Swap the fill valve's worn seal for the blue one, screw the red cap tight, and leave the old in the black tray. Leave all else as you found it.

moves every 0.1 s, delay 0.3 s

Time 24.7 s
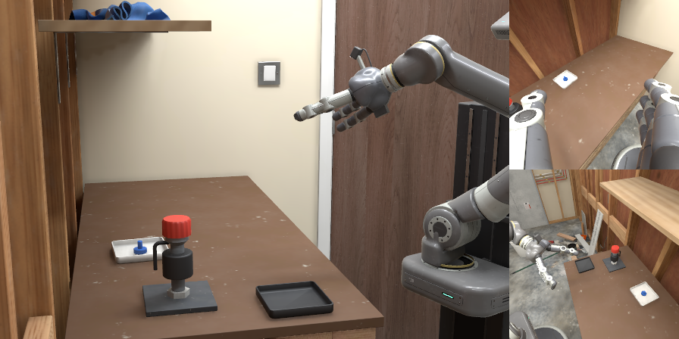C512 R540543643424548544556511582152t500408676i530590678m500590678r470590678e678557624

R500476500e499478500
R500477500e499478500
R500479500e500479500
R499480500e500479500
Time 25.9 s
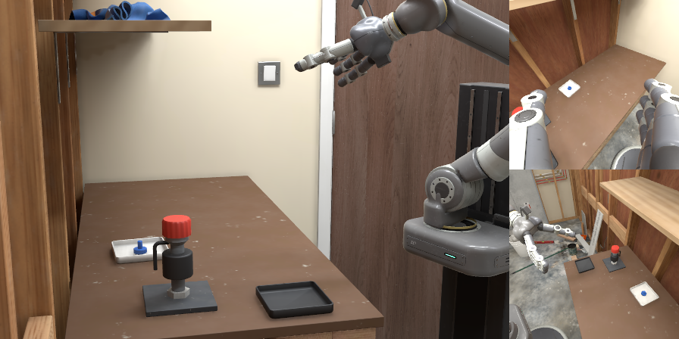C512 R540515643424548544556511582152t500408676i530590678m500590678r470590678e678530625

R500480500e500480500
R500480500e500480500
R500481500e500480500
R500480500e500480500
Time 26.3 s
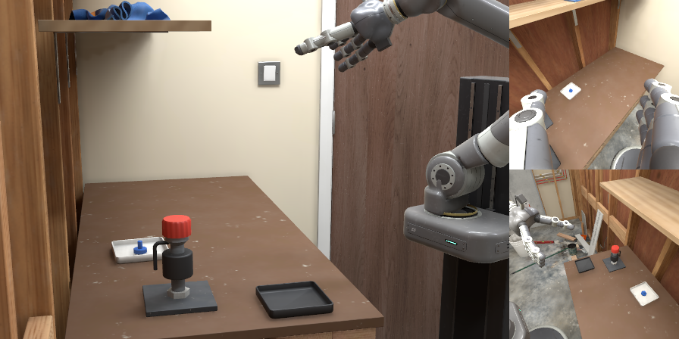C512 R540506643424548544555511582152t500408676i530590678m500590678r470590678e678521625

R500480500e500480500
R500480501e500480500
R500481501e500480500
R500481500e501480500
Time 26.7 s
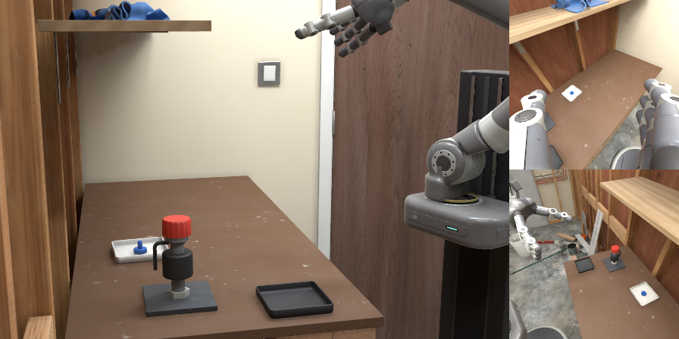C512 R540497643424548544556511582152t500408676i530590678m500590678r470590678e678512625

R500484500e502481499
R500489500e502485499
R500494500e501492500
R500498500
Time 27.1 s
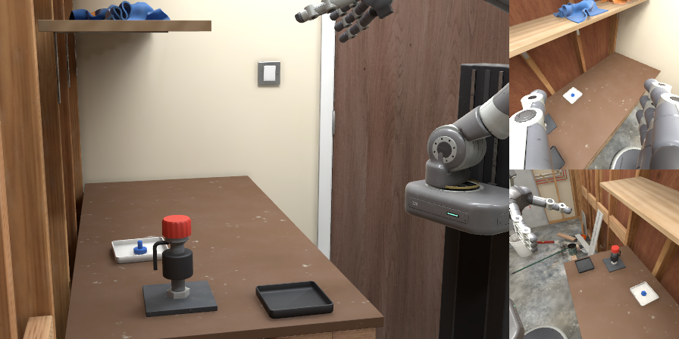C512 R540489643424548544555511582152t500408676i530590678m500590678r470590678e678503624

hold
hold
hold
hold
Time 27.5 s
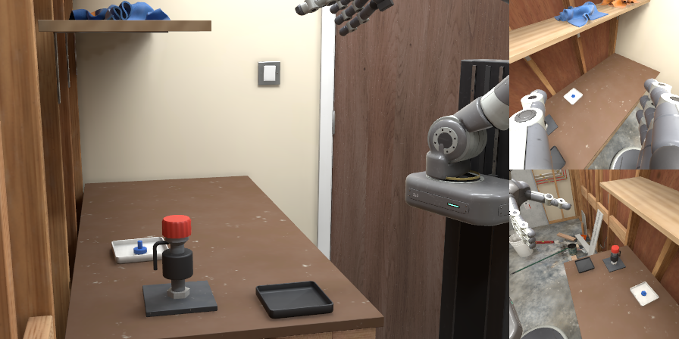C512 R540487643424548544555511582152t500408676i530590678m500590678r470590678e678501624

B508500500
B524500500
B538500500
B546500500
B546500500
R501499501 B538500500
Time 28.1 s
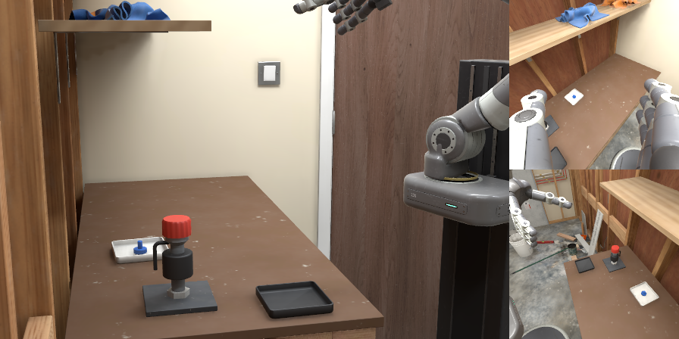C512 R535487640424548544555512583152t500408676i530590678m500590678r470590678e671501620

B523500500
hold
hold
hold
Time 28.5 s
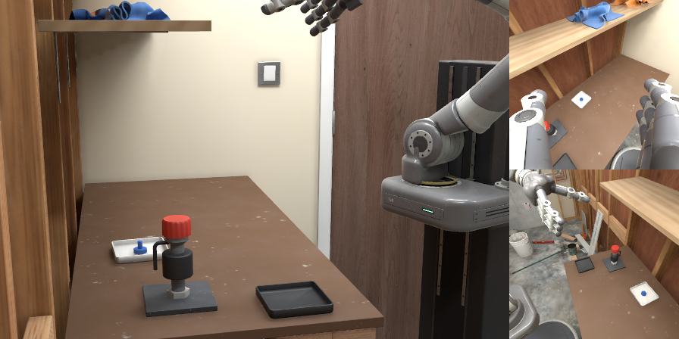C512 R519487629424548544556511582152t500408676i530590678m500590678r470590678e657501611

hold
hold
Ri500505498r500505498
Ri500516492r500516492
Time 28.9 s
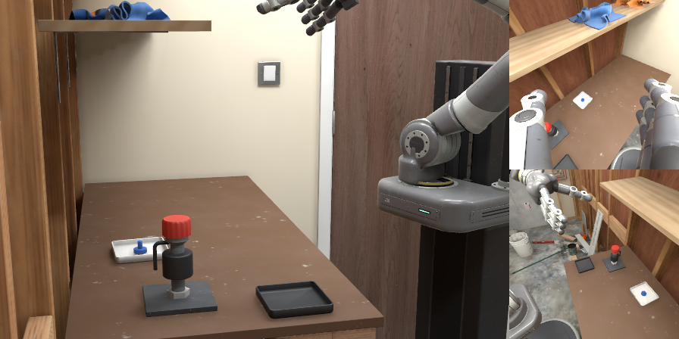C512 R519487630424548544555511582152t500408676i530590678m500590678r470590678e657501611

Ri500522488r500522488
Ri500523486r500523486
Ri500516489r500516489
Ri500513490r500513490
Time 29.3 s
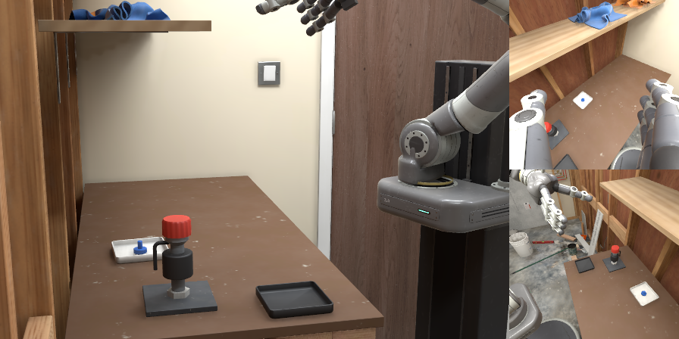C512 R519487630424548544555511582152t500408676i530599674m500590678r470599674e657501611

Ri500509493r500509493
hold
R499501500t500504500m500497500
R494510494497498499500t500512500m500489500e498504494
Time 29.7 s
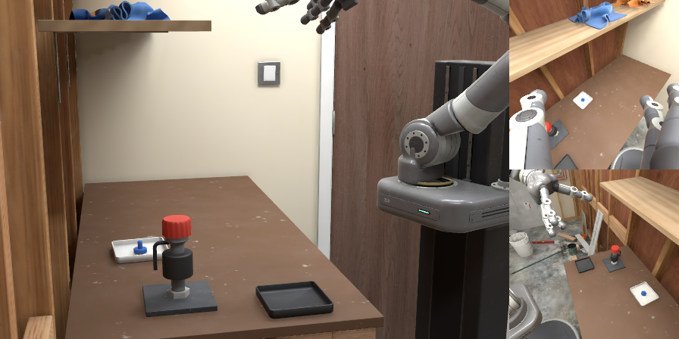C512 R519487630424548544556511582152t500407676i530621660m500590678r470621660e657501611

R488520488494495499500m500488500e498504493
R482529483493492498500t500510499m500489499
R480535480491491497500t500508499m500490499e497494504
R478538479490490496500t500507500m500489500e493495501
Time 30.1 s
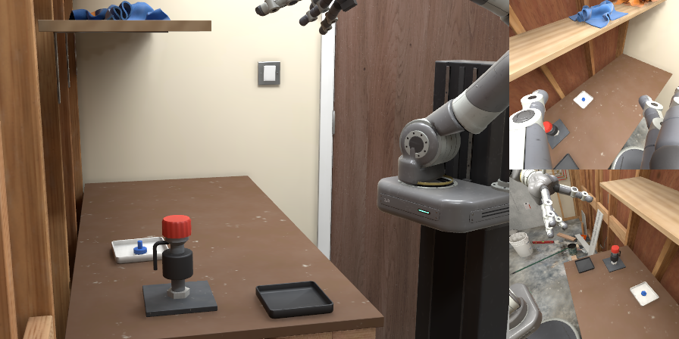C512 R517490628424550541554514583145t500415677i530625657m500583679r470625657e656502609

R476539477491490496500t500507500m500488500e491490505
R476539477491491495500t500507500m500487500
R477539478491491494500t500507500m500488500
R477539478491490494500t500508500m500488500
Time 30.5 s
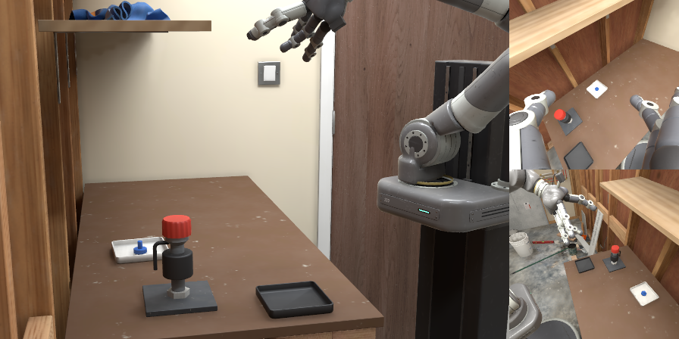C512 R508506618422558524544522587122t500424676i530625657m500569678r470625657e653499610

R477539477492490494500t500508500m500488500e478476519
R477539477493491494500t500509500m500489500e472475520
R477538477493491493500t500509500m500495500
R476538476493491493500t500510499m500497500
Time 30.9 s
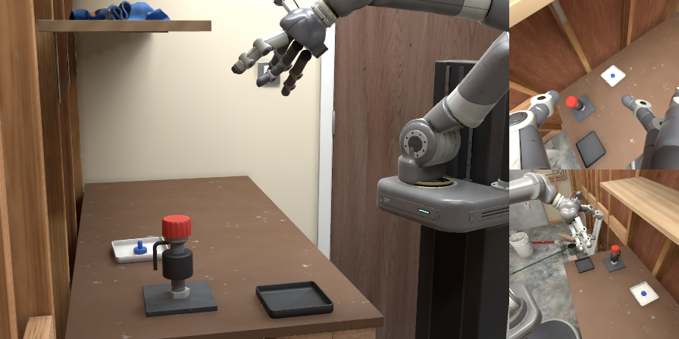C512 R498523608426567507534529589099t500432676i530625657m500554678r470625657e645490615

R476538477494492493500t500510500
R478536479495493493500t500510500
R481532481496493493500t500499500m500497500
R483528482496493494500t500501500m500499500
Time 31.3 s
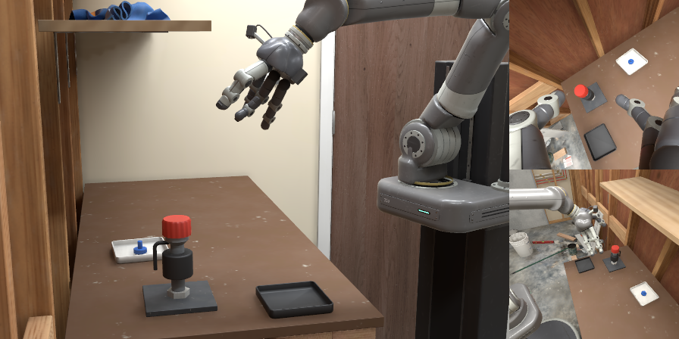C512 R488540597434574492527534590082t500442676i530625657m500547678r470625657e628481622

R483527482496494495500t500502500m500497500e466500496
R482527482497494494500t500510499i500497502m500488498r500497502e469509482
R481530480498494494500t500505500i500499500m500501500r500499500e467515475
R480533480498494493500m500499500e463517478
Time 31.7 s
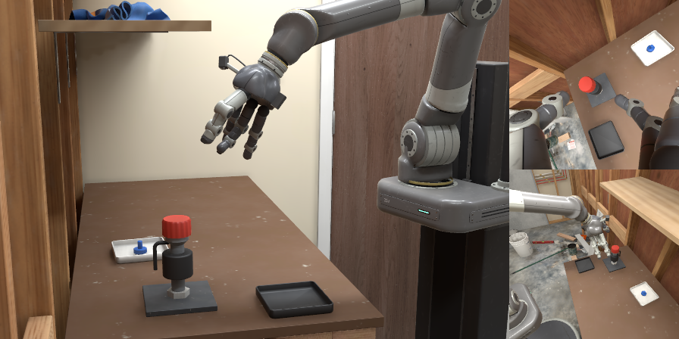C512 R480554589443580482522537590076t500446676i530625657m500545678r470625657e612479622

R481531482498494493500i500503498m500507501r500503498
R484525485499495495500
R491515490499496497500
R497506496
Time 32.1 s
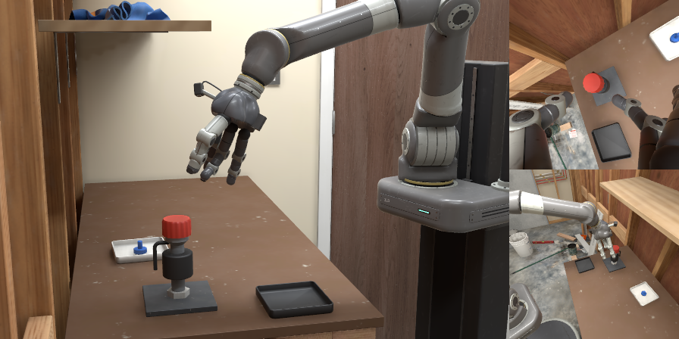C512 R472568580453585476519536591067t500452676i530623658m500542678r470623658e596486612

Rt500501500
hold
hold
R498501498497511495500
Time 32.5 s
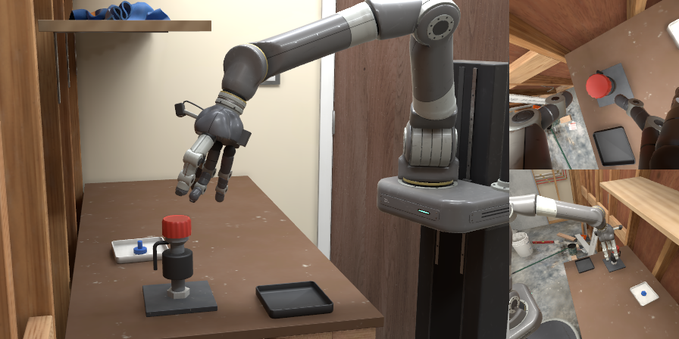C512 R468574577458587473516536592071t500452676i530625657m500546678r470625657e591488611

R496503498493522490500
R494505497490530486500
R492506498489535484500
R492506498490538484500
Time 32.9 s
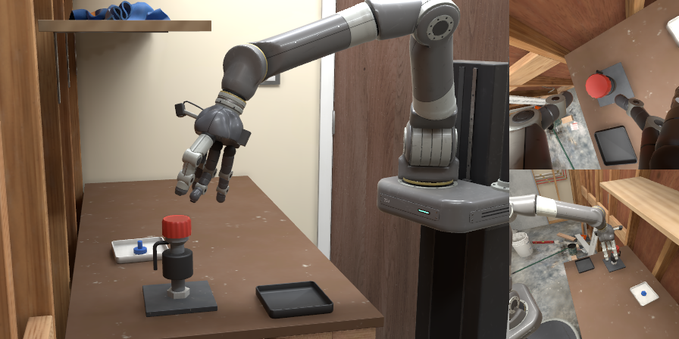C512 R468574576459588475529538588070t500452676i530625657m500546678r470625657e590492607

R492506496491539485500
R493506496491539486500
R492506498492539486500
R492506498494539486500
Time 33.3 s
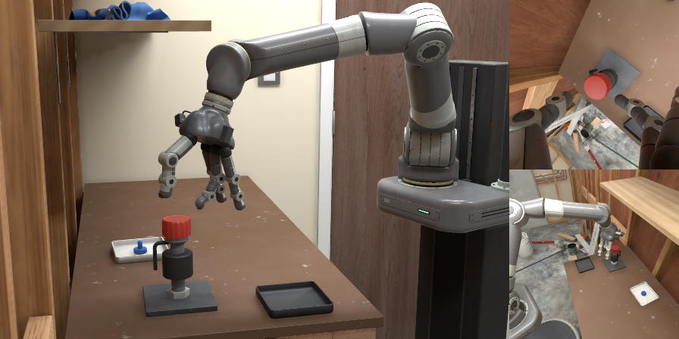C512 R465577575469593481577537552070t500452676i530625657m500546678r470625657e583503597

R493507497495539487500
R495509497497534489500
R496510499500527490500e477533492
R497512501502522490500e475543490
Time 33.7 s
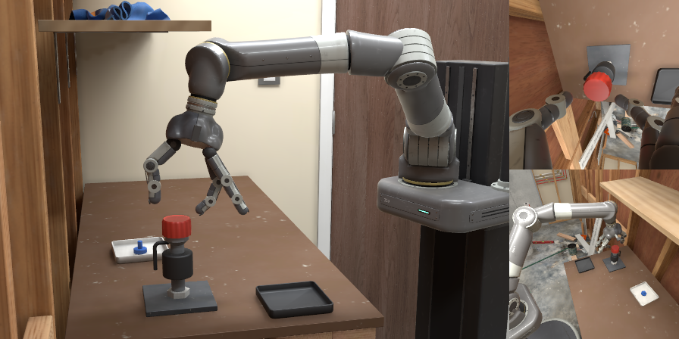C512 R462580574479597487598520493070t500452676i530625657m500546678r470625657e574515592

R498515499503519490500e474553491
R498515499503518491500e471556496
R499515499503517492500e469551503
R499511499502512494500e478535506
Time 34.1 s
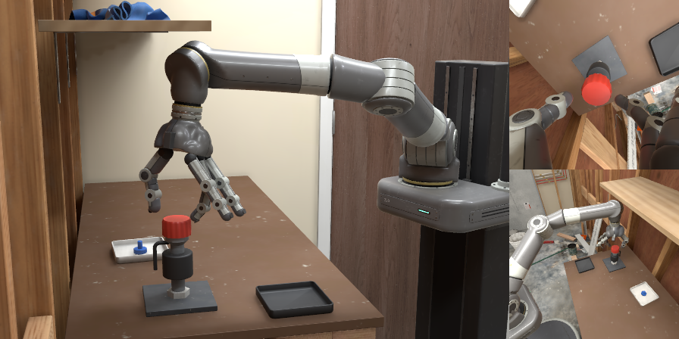C512 R461584574490599494588506454070t500452676i530625657m500546678r470625657e563533588

R500505500e490515503
R501500501500500499500
hold
Rt500501500m500499500
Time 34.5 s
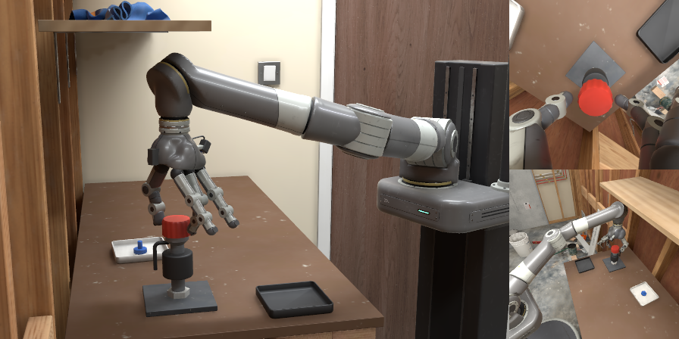C512 R460590573500600500576500436070t500452676i530625657m500546678r470625657e554549589

Rt500505500m500495500
R500500500t500506500m500494500
Rt500512500m500488500
Rt500501500m500499500
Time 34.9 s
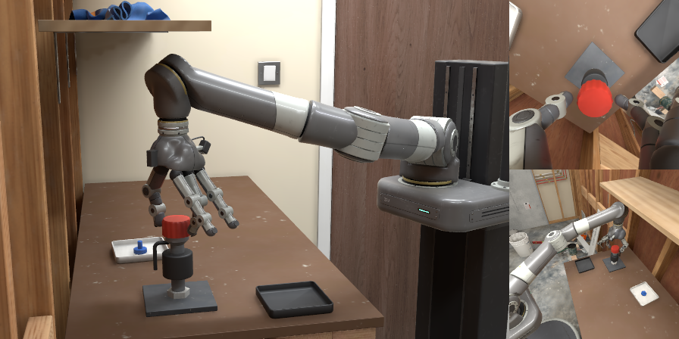C512 R461590573500600500577500436070t500452676i530625657m500545678r470625657e554549589

R501500500t500506499i500498502m500490498r500498502
Rt500512497i500495505m500480495r500495505
Rt500520495i500492507m500469491r500492507
Rt500519495i500492507r500492507
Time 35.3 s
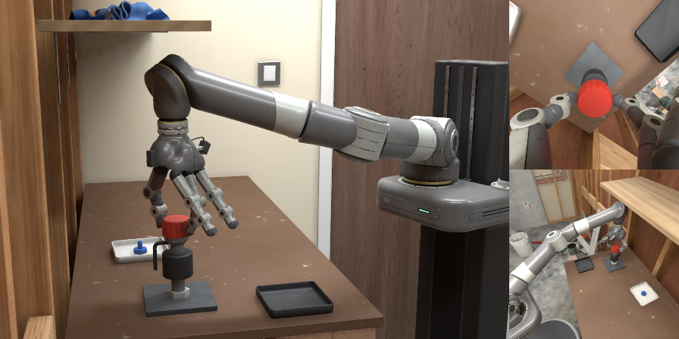C512 R461590573500600500577500436056t500459676i530625657m500539678r470625657e554549589

R499499501500491500500t500521494i500492506m500469490r500492506
R500499501500478500500i500491506r500491506
R500499500500465500500t500521495i500493505r500493505
R500499500500454500500i500492505r500492505
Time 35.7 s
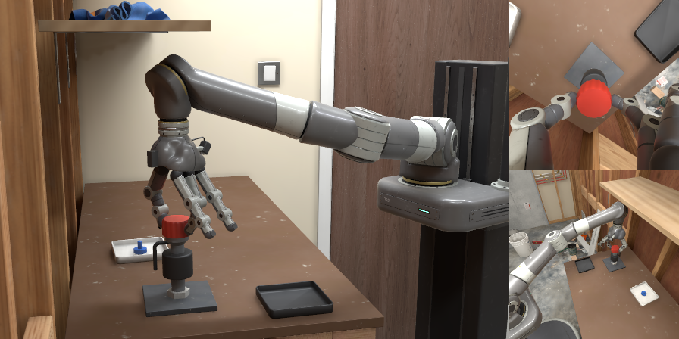C512 R461590573500600500580500440051t500462675i530616665m500536677r470616665e554548589

R500499501500449501500i500492505r500492505
R499499501500448501500e504485502
R499499501500448500500t500520495i500495503r500495503
R499499501500449500500
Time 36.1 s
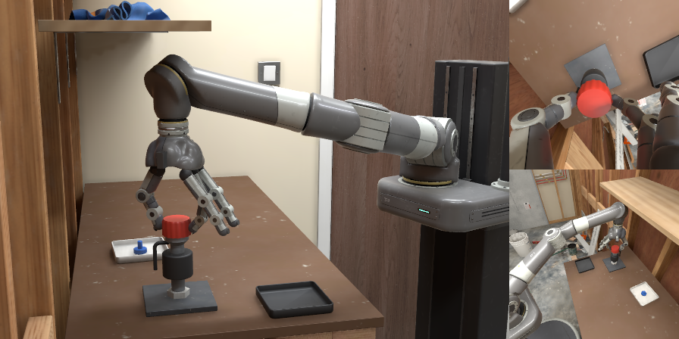C512 R461590573501600500600499490051t500462675i530607670m500536677r470607670e556541590

R499499501500449501500
R499499501500449501500e502486504
R499499500500449500500
R499499500500449500500
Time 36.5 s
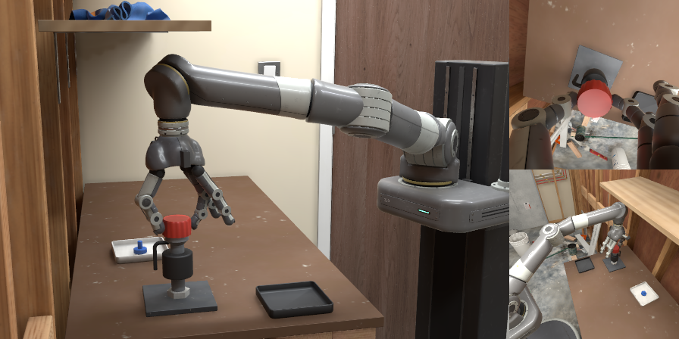C512 R461590573500600500577500564051t500462675i530601674m500536678r470601674e557534592

R499499501500449500500
R499499501500449501500
R499499500499449501500e500488506
R499499500499449500500
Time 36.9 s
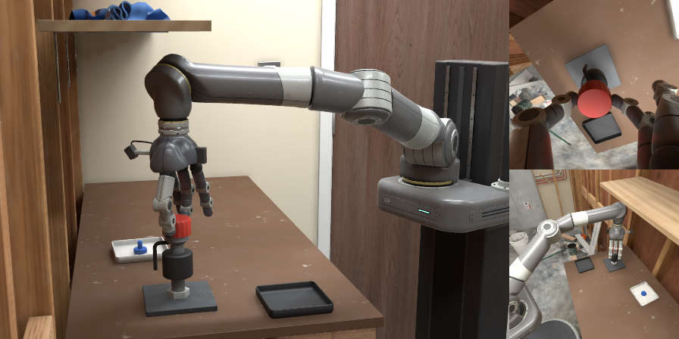C512 R461590573500600500508500600051t500462675i530601674m500536678r470601674e557527595

R498499500500448500500
R499499500500448500500
R499499500500449500500
R499499500500449500500
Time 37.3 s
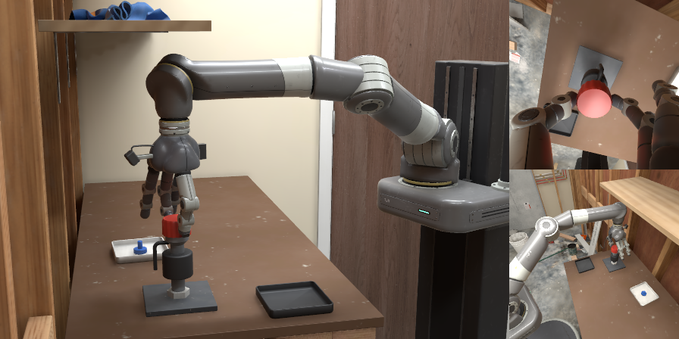C512 R461590573500600500435500576051t500462676i530601674m500536678r470601674e556522599

R499499500500449500500e497492509
R499499500500449500500
R499499500500449500500
R499499500499449500500
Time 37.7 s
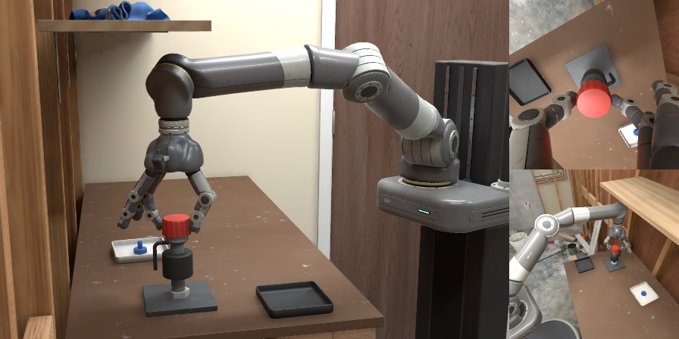C512 R461590573500600500400500507051t500462676i530601674m500536678r470601674e555517603

R499499500500449500500
R499499500500449500500e496495508
R500499500500449500500
R500499500500449500500
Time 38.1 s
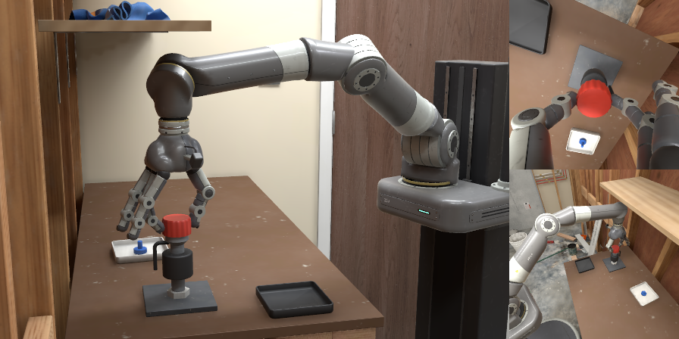C512 R461590573500600500432500427051t500462676i530601674m500536678r470601674e553513608

R500499500500449500500
R500499500500448500500
R500499500500449500500
R500499500500449500500e495499507
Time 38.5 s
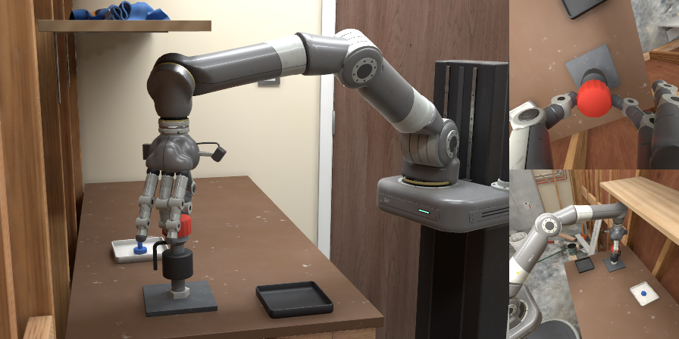C512 R461589573500600500494500400051t500462676i530601674m500536678r470601674e551510612

R500499500500456500500
R500499500500466500500t500519495i500499500m500470491r500499500
R499499501500479500500t500510498m500485497
R499499501500492500500t500499500i500501500m500500501r500501500
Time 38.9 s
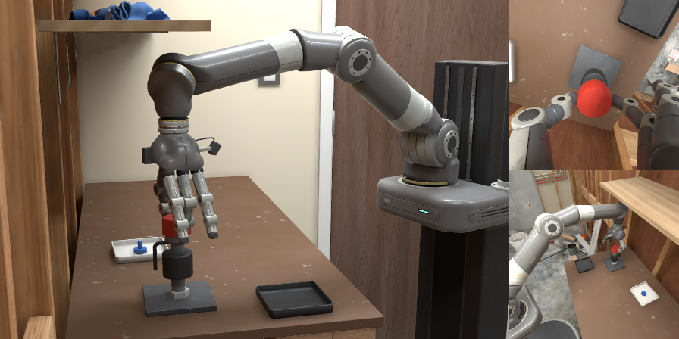C512 R461589573500600500566500425051t500462676i530601674m500536678r470601674e549509616

Rt500498500i500501500m500501500r500501500
hold
R500500500
Rm500499499
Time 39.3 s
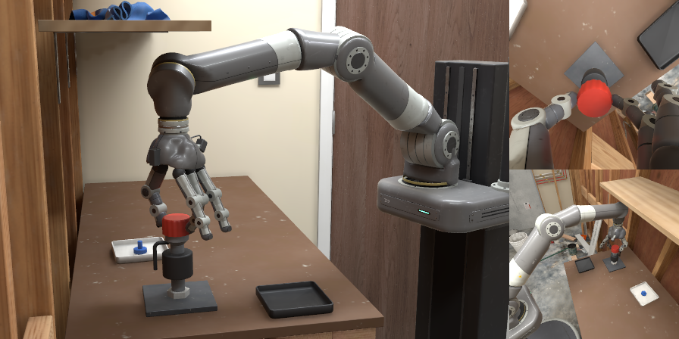C512 R461589573500600500583500445054t500461676i530602674m500538678r470602674e548509618

hold
Rm500498499
Rt500499500m500499500
R500500500500509500500t500496500i500509494m500503500r500509494
R500500500500522500500i500512492r500512492
R500500500500535500500t500496500i500513491m500504500r500513491
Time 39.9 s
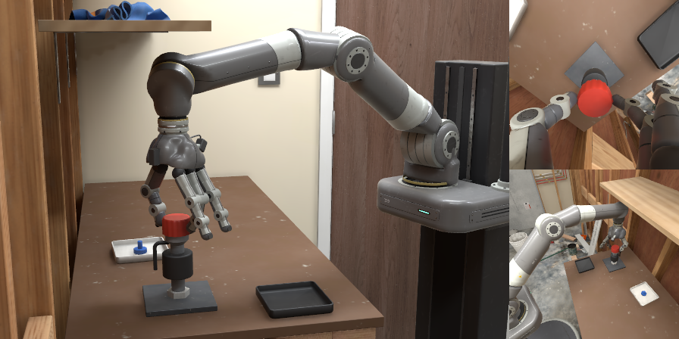C512 R461589573500600500583500444056t500460676i530601674m500539678r470601674e548509617

R501500500500545500500i500514490m500502500r500514490
R500500501500550500500i500512490r500512490
R500500500500551500500i500509493r500509493e505505488
R500500500500552500500i500505496r500505496
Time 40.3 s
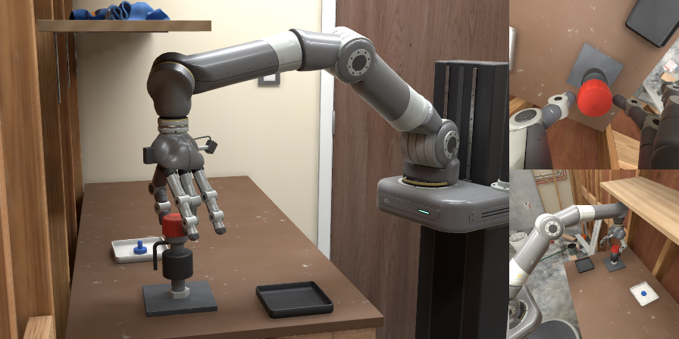C512 R461589573500600500546500411063t500456676i530615665m500543678r470615665e550510615

R501500499500552500500
R500500500500551500500i500501499r500501499
R499500501500551500500e504507489
R500500500500551500500
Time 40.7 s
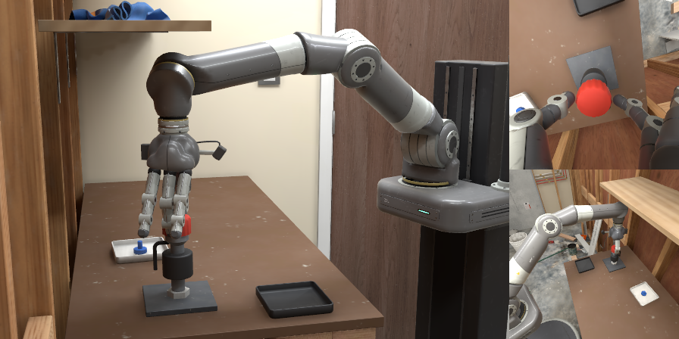C512 R461589573500600500468500405064t500456676i530624657m500543678r470624657e552512610

R501500500500551500500
R501500500499551500500
R500500501499551500500e504509489
R500500500500551500500
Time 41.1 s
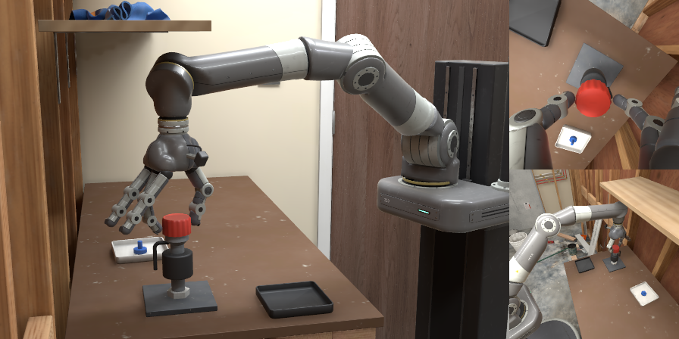C512 R461589573500600500406500465064t500456676i530625657m500543678r470625657e554515606

R500500499500551500500
R500500500500551500500
R500500501500551500500
R500500500500551500500e502513489
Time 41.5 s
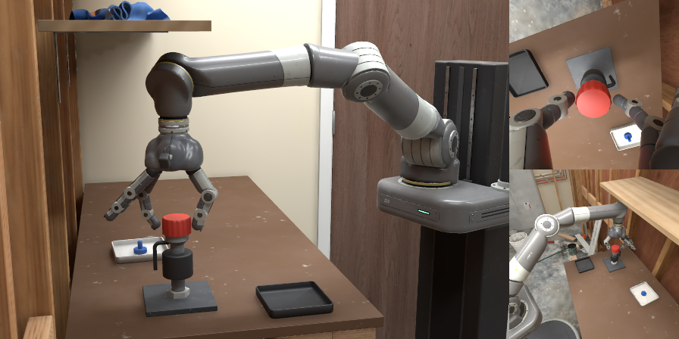C512 R461589573500600500405500533064t500456676i530625657m500543678r470625657e556519601

R500500500500551500500
R500501499500551500500
R500501500500551500500
R500500500499551500500e500515491
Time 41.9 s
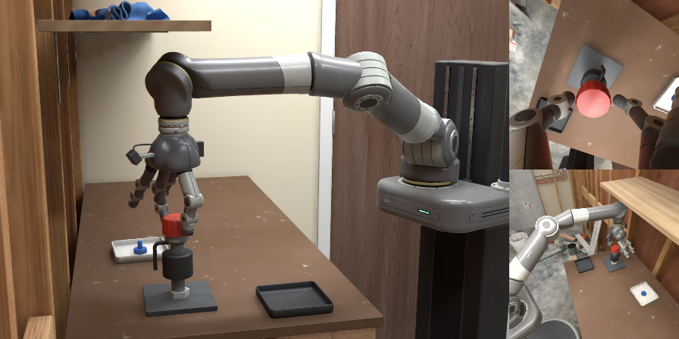C512 R461589573500600500457500590064t500456676i530625657m500543678r470625657e557524597

R500500500499551500500
R500500500500550500500
R500500501500551500500
R500500501500551500500e497517494
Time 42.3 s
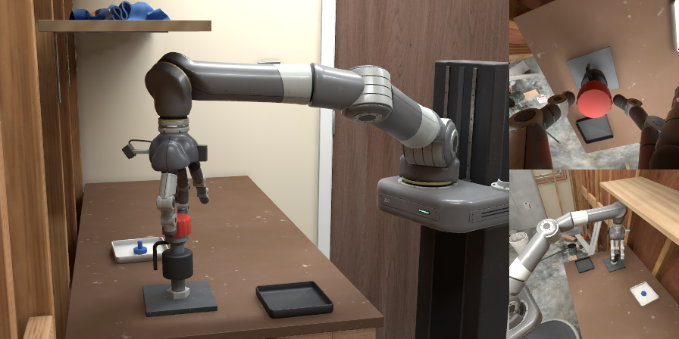C512 R461589573500600500534500594064t500456676i530625657m500543678r470625657e557530593

R500501500500551499500
R500501500500551499500
R499500501500551500500
R500500501500551500500e495517497
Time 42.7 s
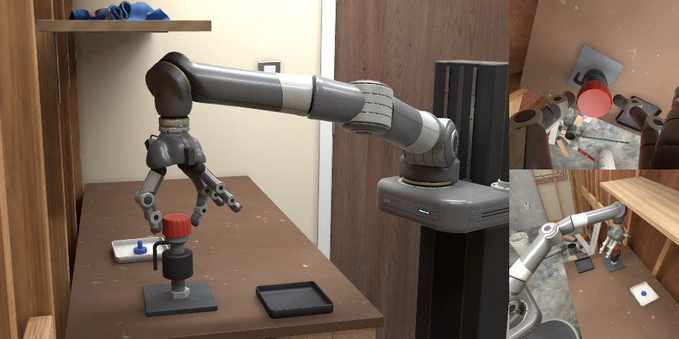C512 R461589573500600500591500542064t500456676i530625657m500543678r470625657e556537591

R500501500500551500500
R500501500500544500500
R500500500500533500500
R500499501500520500500
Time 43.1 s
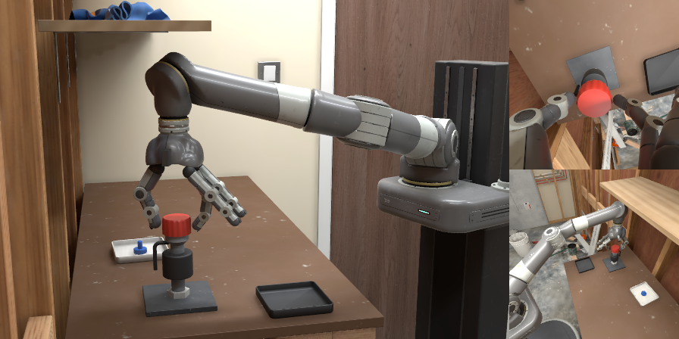C512 R461589573500600500594500465064t500456676i530625657m500543678r470625657e555545590

hold
R500500500499501500500
Rt500501500m500499500
Rt500509500m500491500
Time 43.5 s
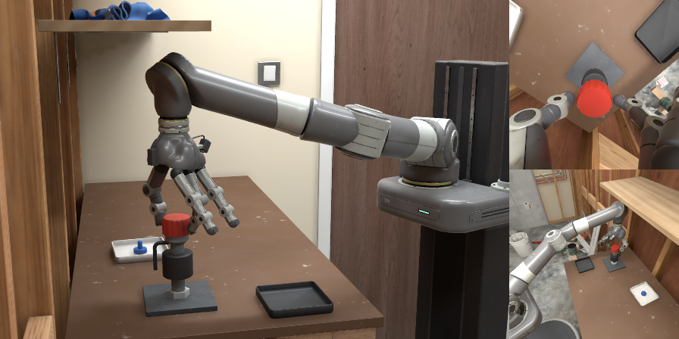C512 R461589573500600500577500436064t500456676i530625657m500543678r470625657e554548589

Rt500502500i500499501m500496500r500499501
Rt500509499i500496504m500486498r500496504
Rt500501500i500499500m500499500r500499500
Rt500509499i500498501m500488498r500498501
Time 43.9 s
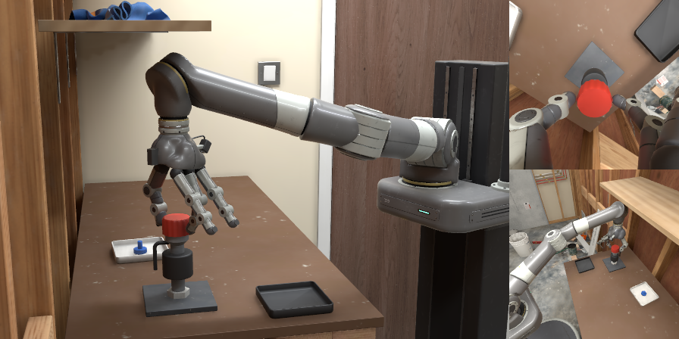C512 R461589573500600500577500436055t500460676i530625657m500538678r470625657e554547589

Rt500516497i500497503m500477494r500497503
Rt500521494i500495504m500469490r500495504
Ri500494505r500494505
R500500500500491500500t500521494i500493505m500468490r500493505
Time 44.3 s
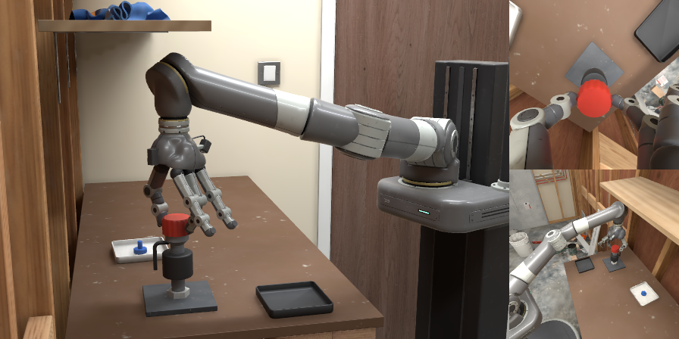C512 R461589573500600500577500436051t500462676i530618663m500536678r470618663e554547589

R500499500500478500500i500492505r500492505e499494501
R500499500500465500500i500494504r500494504
R500499500500455500500i500493504r500493504
R500499501500450500500i500493504r500493504
R500499501500449501500e504486501
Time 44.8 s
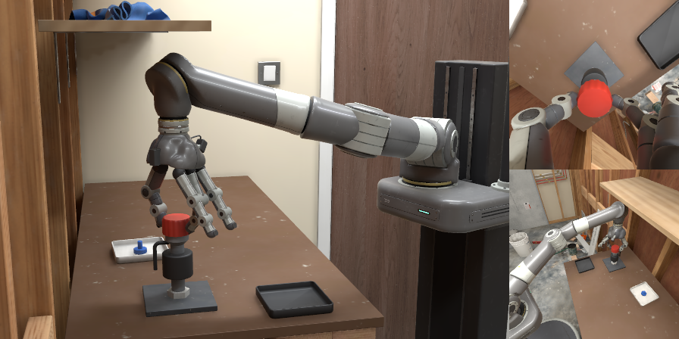C512 R461589573500600500589500455050t500463675i530609669m500536678r470609669e555545590

R500499501500449501500i500494503r500494503
R500499501501449501500
R499499501500449500500i500495502r500495502
R499499501500449500500
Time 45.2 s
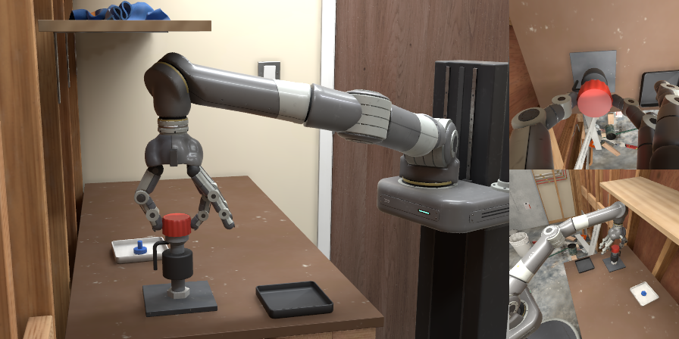C512 R461589573500600500592500539050t500463675i530602673m500536678r470602673e556538591

R499499501500449501500i500496502r500496502
R499499501500449501500e502487505
R499499501500448500500
R499499501500448500500
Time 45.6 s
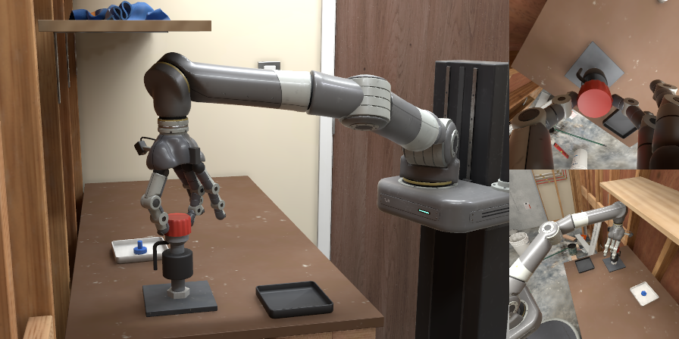C512 R461589573501600500546500589050t500463675i530597675m500536678r470597675e557530594

R499499501499449500500
R498499500499449500500e499488509
R498499500500449501500
R499499500500449501500
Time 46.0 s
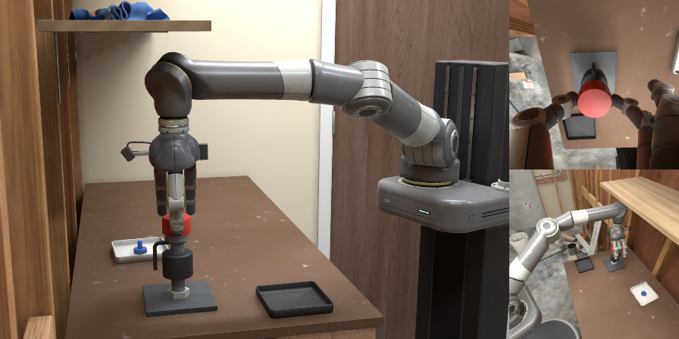C512 R461589573500600500469500595050t500463675i530595676m500536678r470595676e556524597

R499499500500449500500
R498499500500449500500
R499499500500449500500e496493509
R499499500500449500500
